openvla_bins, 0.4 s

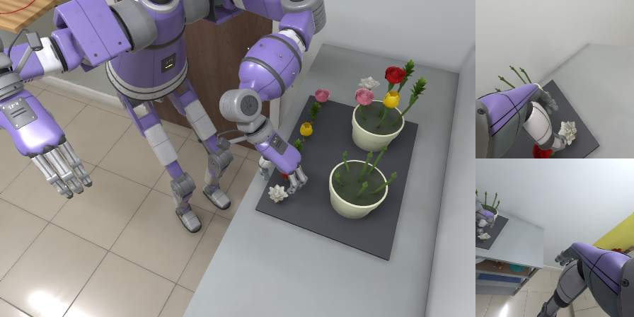R -293 6 599, 5 59 80, 65 59 -48, 96, tips 15 -12 123, 21 106 124, 4 106 125, -13 107 122. L 99 55 831, 5 59 81, -87 -37 32, 51, tips 15 -15 125, 23 -80 125, 6 -81 125, -10 -40 66. Base. Camera 1666, -5 -59 -80

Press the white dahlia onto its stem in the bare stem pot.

128 128 128 128 128 128 255 128 128 128 128 128 128 128 128 128 128 128 128 128 130 131 128 128 128 155 128 132 128 128 126 128 129 126 128 128 128 128 128 128 128
